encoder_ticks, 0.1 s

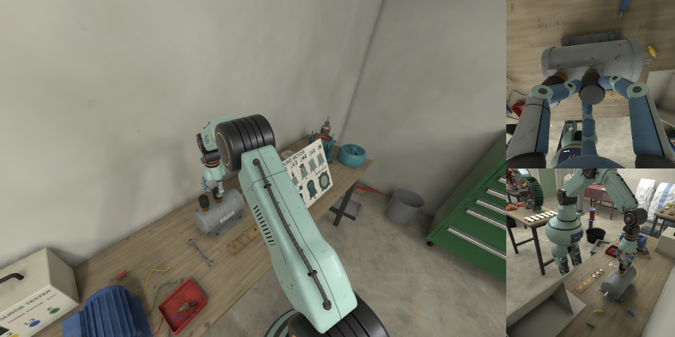R joints 15 48 72 1 57 110, 599 -162 202, 0 0 -100, -59 -81 0, 33, tips 0 -23 146, 24 8 146, -24 6 145. Torso joints 322. Base. Camera 31 151 826, 57 -54 -62, -69 -73 0
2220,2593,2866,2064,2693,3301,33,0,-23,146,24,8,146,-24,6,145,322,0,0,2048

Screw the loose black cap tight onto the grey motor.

2223,2585,2877,2064,2688,3322,9,1,5,131,-17,3,122,3,-17,124,322,0,0,2048
